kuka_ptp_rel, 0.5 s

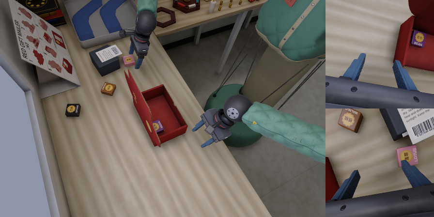R joints 87 55 -103 113 64 -70 73, 764 -274 885, 31 -4 -95, -14 -99 -1, 89. L joints 92 56 -108 123 59 -62 73, 718 223 918, 41 -10 -90, -6 -99 9, 60. Torso joints 687. Base. Camera 1031 410 1694, -28 -41 -87, -87 49 5

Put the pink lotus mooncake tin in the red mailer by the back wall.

R: PTP_REL {A1 -0.87, A2 5.73, A3 -0.22, A4 -1.29, A5 0.49, A6 2.78, A7 -5.12}
L: PTP_REL {A1 -0.50, A2 -0.08, A3 0.16, A4 -0.25, A5 -0.26, A6 0.10, A7 -0.05}
SET_torso({t1 3.2})
SET_base({forward 0.1, left 0.1, turn_left 0.05})
